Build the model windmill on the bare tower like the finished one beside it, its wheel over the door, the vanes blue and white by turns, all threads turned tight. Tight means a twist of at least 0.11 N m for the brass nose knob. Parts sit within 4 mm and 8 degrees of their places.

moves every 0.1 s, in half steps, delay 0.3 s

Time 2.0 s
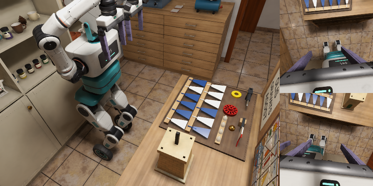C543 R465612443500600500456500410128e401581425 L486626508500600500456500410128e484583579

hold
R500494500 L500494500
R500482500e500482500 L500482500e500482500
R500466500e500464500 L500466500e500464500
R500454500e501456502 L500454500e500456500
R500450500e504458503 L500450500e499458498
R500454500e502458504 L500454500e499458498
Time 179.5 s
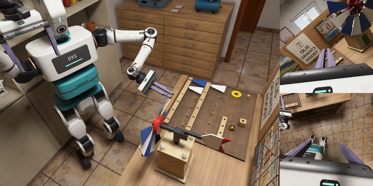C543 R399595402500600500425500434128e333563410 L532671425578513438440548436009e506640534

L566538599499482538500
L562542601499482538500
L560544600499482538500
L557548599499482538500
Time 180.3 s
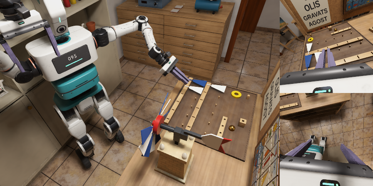C543 R399595401500600500425500434128e333563410 L561689469570559459443510418009e493634568

L505544513
L499524503
hold
hold
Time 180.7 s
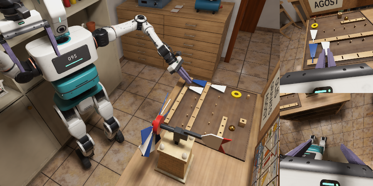C543 R399595402500600500425500434128e333563410 L568703483562570464450500413009e491634570

L498512501500498500506
L497524499
L497528499
L498522501
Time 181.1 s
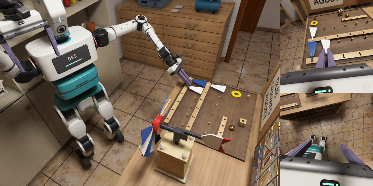C543 R399595401500600500425500434128e333563410 L568706483561571465450500413009e492635569

L498512501
L500504500
hold
hold
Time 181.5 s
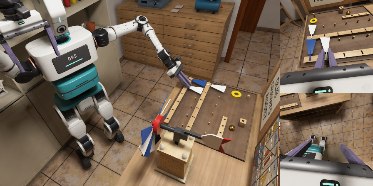C543 R399595401500600500425500434128e333563410 L568711483562571465451500413015e493635568

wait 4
L501500502
hold
hold
hold
L500500500500500500485
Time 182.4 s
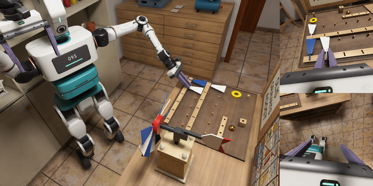C543 R399595401500600500425500434128e333563410 L568712483562571465451500413015e493636568

hold
hold
hold
hold
hold
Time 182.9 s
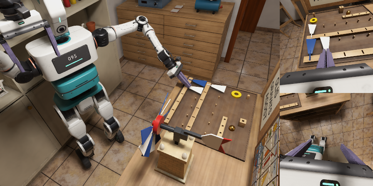C543 R399595401500600500425500434128e333563410 L568712483562571465451500413004e493635568

L500492500
L500474500
L496456497
L492446493501500497500
L480438479499502489500
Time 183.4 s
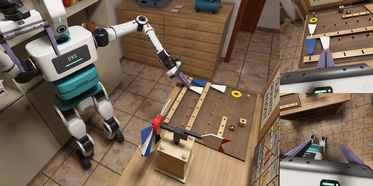C543 R399595401500600500425500434128e333563410 L568711484562571465451500413004e493635568

L459428456494506480500
L440428439493506472500
L427434427492508466500
L421442419491510464500
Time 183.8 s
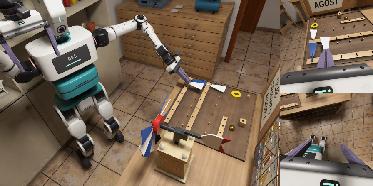C543 R399595402500600500425500434128e333563410 L566700481564568464450502413004e491634571

L420448417490510463500e537508450
L419452416492508462500e547510429
L417452412491510460500e549518403
L417458412491510460500
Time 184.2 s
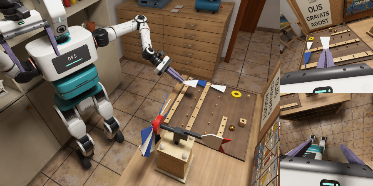C543 R399595402500600500425500434128e333563410 L550685466576549457446509416004e493635568

L419458411491508460500
L420458408491508460500e528542365
L421458406491510460500e514534365
L422458405491510460500e501530369
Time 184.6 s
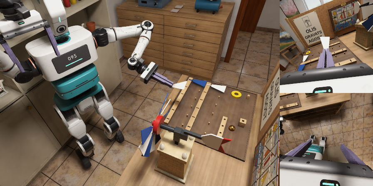C543 R399595401500600500425500434128e333563410 L531675447583522448445520419004e503639548

L424460404491510460500e487528374
L427460400491510460500e477528384
L430458394491510460500e469544408
L437458393492510462500e463546422
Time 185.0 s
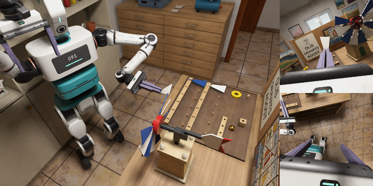C543 R399595401500600500425500434128e333563410 L514665426581492442447531421004e506647518

L443458392493510463500e463522422
L452458388493510463500e462502421
L463456384493510463500e461488423
L485460387495510469500e464482433
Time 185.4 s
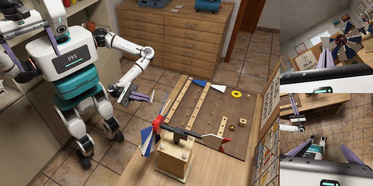C543 R399595401500600500425500434128e333563410 L498656403571464439453540421004e499656496

L508466393498508474500e466480443
L526476415498506483500
L538486447501504493500
L536496473
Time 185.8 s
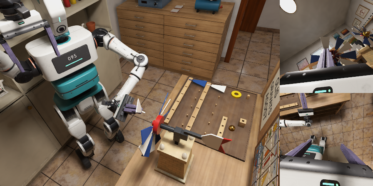C543 R399595401500600500425500434128e333563410 L490646378554442439460547421004e490655478

L522500491
L508502498500500500500
hold
hold
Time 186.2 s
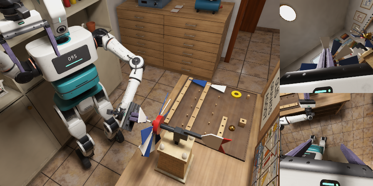C543 R399595401500600500425500434128e333563410 L495643365547437438462549422004e486653472

L504500500
L508500498
L510498497
L509498495500502500500
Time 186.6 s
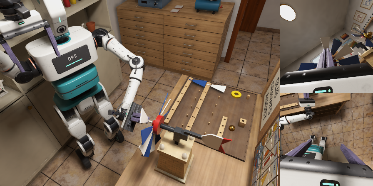C543 R399595401500600500425500434128e333563410 L496643365547437438462549422004e485653472

L511500495
L511500495
L509500495
L511500495502500499500
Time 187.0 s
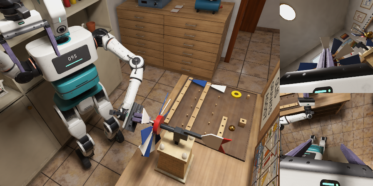C543 R399595401500600500425500434128e333563410 L498643364546437437461549422004e486653472

L510500493504500498500
L507502492509500495500
L503504489520500490500
L501506488527498486500
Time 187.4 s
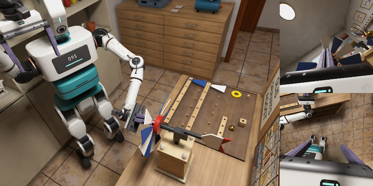C543 R399595401500600500425500434128e333563410 L501643363546437437461550422004e485653472

L497508490527498486500e522466516
L496508493523500488500
hold
hold
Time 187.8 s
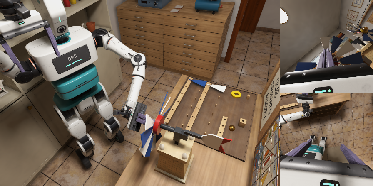C543 R399595402500600500425500434128e333563410 L501644361543443429465562430004e489650475

L502500499500500500510
L502500499500500500506
hold
hold
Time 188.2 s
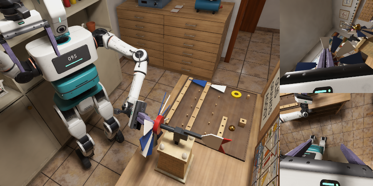C543 R399595402500600500425500434128e333563410 L501645360540449424469571436004e491646476

hold
hold
hold
L489500505
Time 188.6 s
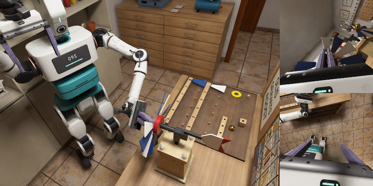C543 R399595401500600500425500434128e333563410 L501645360540449424469571436010e491646476

L475500513
L468504525501498502500
L465508538501498506500
L484514562500496513500e521502532
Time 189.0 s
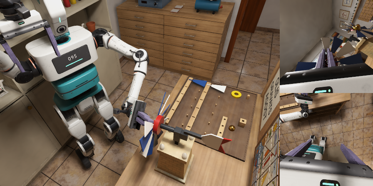C543 R399595401500600500425500434128e333563410 L499645361540449424469571436009e492646477

L515526587501492524500e531504552
L542534600502488530500e536510571
L560536604502488535500e537504582
L569536604502488535500e533502587
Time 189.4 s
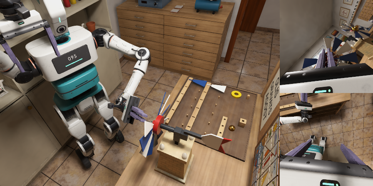C543 R399595401500600500425500434128e333563410 L495647372546453424465569436009e495646481

L572538602502486535500e527502589
L576538601502486535500e522496592
L576536601502486535500e518488596
L575536599503486537500e511486602
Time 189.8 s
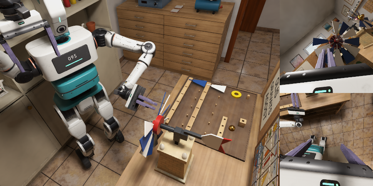C543 R399595401500600500425500434128e333563410 L508655395563470428454560434009e503647499

L575536599505488536500e503480602
L575536599504488534500e495476606
L573534600502486535500e487476607
L571536601503486537500e478474603
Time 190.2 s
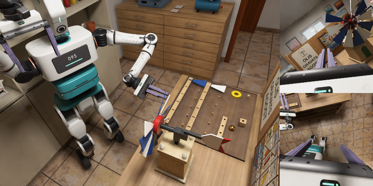C543 R399595401500600500425500434128e333563410 L524664417575491435446548431009e507645521

L570536599505488536500
L570536599504488534500
L570536601504486534500
L568536602505486536500
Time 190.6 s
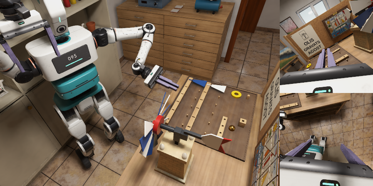C543 R399595401500600500425500434128e333563410 L541672439581514442441534426009e504639545

L565536601505488536500
L563540602504488534500
L562542601504488534500
L560544600504488534500
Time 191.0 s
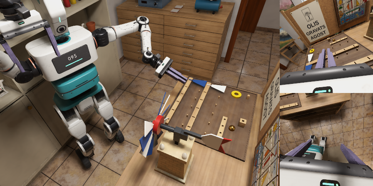C543 R399595401500600500425500434128e333563410 L556680462579537451442520421009e495635565

L556550602504486534500
L547558593503488532500
L538566579503490528500
L525566554503494519500
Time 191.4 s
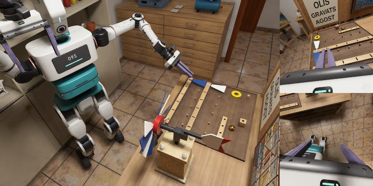C543 R399595401500600500425500434128e333563410 L570689485571558459445508417009e487633575

L510556524502498508500
L502538508502498504500
hold
L500502500
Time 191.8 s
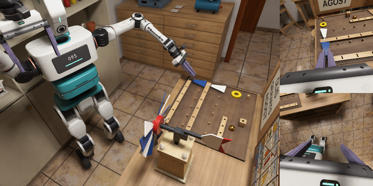C543 R399595402500600500425500434128e333563410 L578703500562570464450500414009e486633576

hold
L500500500500500500506
L499508498
L497520499
L497526499
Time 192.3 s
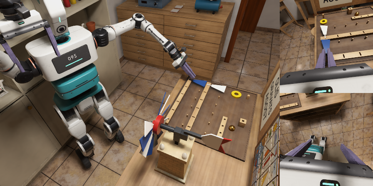C543 R399595401500600500425500434128e333563410 L578706500561571465450500413009e487633575

L498524501
L498516501499500498500
hold
hold
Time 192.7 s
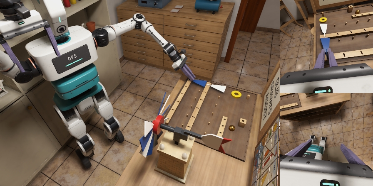C543 R399595401500600500425500434128e333563410 L577710500561571465450500413015e488634574

hold
hold
hold
L500500500500500500485
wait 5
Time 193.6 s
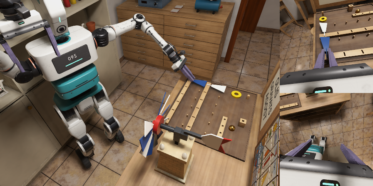C543 R399595401500600500425500434128e333563410 L577712500562570465450500413015e488634574

L500496500
L500480500
L499462498
L496450493499500498500
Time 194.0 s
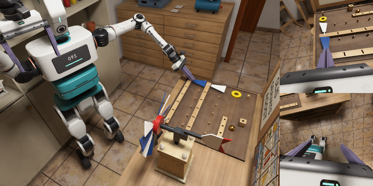C543 R399595401500600500425500434128e333563410 L577712500562570465450500413004e488634574

L487442484499500494500
L469432462495502487500
L451426440492502479500
L437432424489502474500
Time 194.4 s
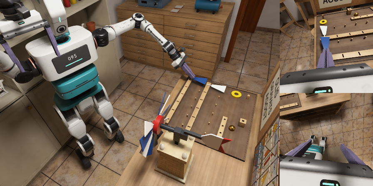C543 R399595401500600500425500434128e333563410 L577704499562570464450500413004e487633575

L431440416488504468500
L427446414487504466500
L425448410485504467500
L424452408485504467500
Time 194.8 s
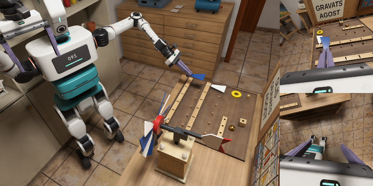C543 R399595402500600500425500434128e333563410 L567689487571558460450503414004e484632578

L424454408485504467500
L423456407485504467500e562524410
L423458407487504466500
L423458407487504466500
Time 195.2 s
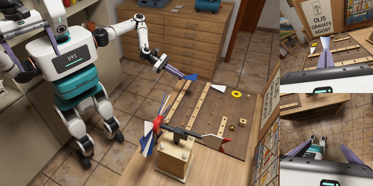C543 R399595402500600500425500434128e333563410 L550678468582534454448507415004e490634571

L423462407487502466500
L425460406487502466500e526546357
L426462403487504466500e510540360
L428462402487504466500e494538364
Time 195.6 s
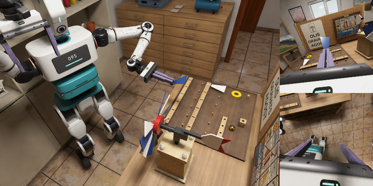C543 R399595401500600500425500434128e333563410 L532668447585508449448512415004e503641548

L427462400487504466500e479544376
L429462397487504466500e463564397
L433464395487504466500e454570414
L438464395488506468500
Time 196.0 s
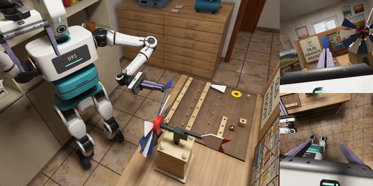C543 R399595401500600500425500434128e333563410 L516660426583480448450516415004e505651517

L443464392488506468500
L451464386488506468500
L463466384491506469500e445492409
L487470390493504472500e445484418
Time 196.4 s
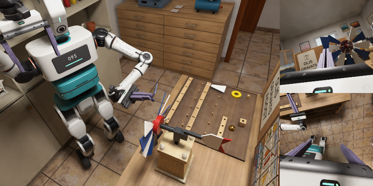C543 R399595402500600500425500434128e333563410 L501651403574455450453520414004e496663494

L510474401494504480500e448484432
L530486431499504489500
L536494461501502497500
L526500485
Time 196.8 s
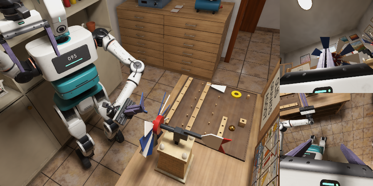C543 R399595401500600500425500434128e333563410 L492644378559434454456522413004e483663474

hold
hold
L504500500
hold
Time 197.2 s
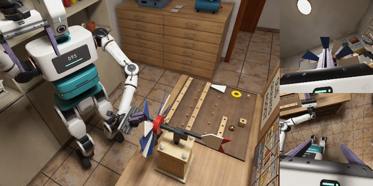C543 R399595402500600500425500434128e333563410 L497642368555430454456523413004e477662467

L505500497502500499500
L509500495503500496500
L511500495
L510500493502500499500
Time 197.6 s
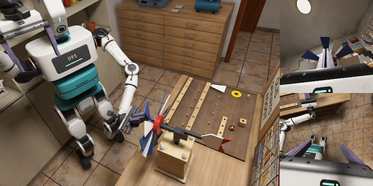C543 R399595401500600500425500434128e333563410 L498642368555431454456523413004e477662468

L508500494
L511500495
L511500495502500499500
L508500494504500498500
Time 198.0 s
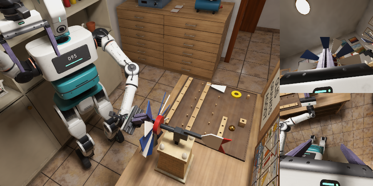C543 R399595401500600500425500434128e333563410 L500642367554430452456525414004e477661468

L510500493505500497500
L506502490514500493500
L500504487525500487500
L498506487529500485500
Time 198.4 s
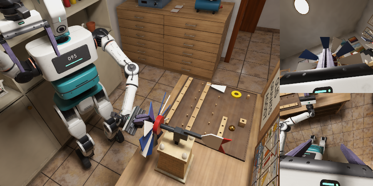C543 R399595401500600500425500434128e333563410 L502642366553431451457527414004e477661467

L499506489527500486500
L499506494516500492500
L501504497
hold
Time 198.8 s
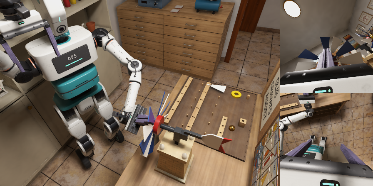C543 R399595402500600500425500434128e333563410 L502642363548435441459543420004e483658471

hold
L502502499500500500510
L502502499500500500506
hold
